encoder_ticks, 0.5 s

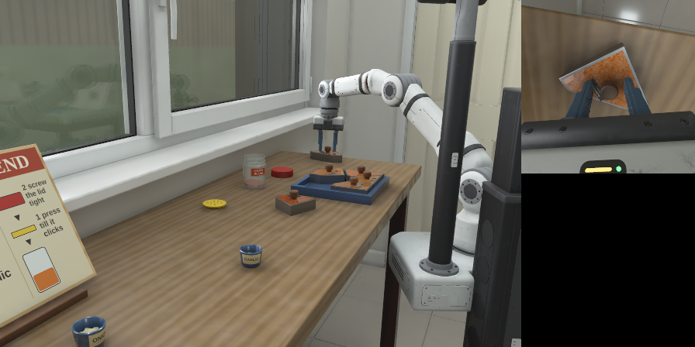R joints -29 50 49 0 80 40, 675 342 46, 0 0 -100, -19 -98 0, 42. Torso joints 358. Base. Camera -1159 552 415, 97 2 -25, 3 -100 1
1717,2620,2610,2051,2960,2505,42,358,0,0,2048

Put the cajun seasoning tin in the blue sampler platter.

1717,2621,2612,2051,2958,2505,12,358,0,0,2048
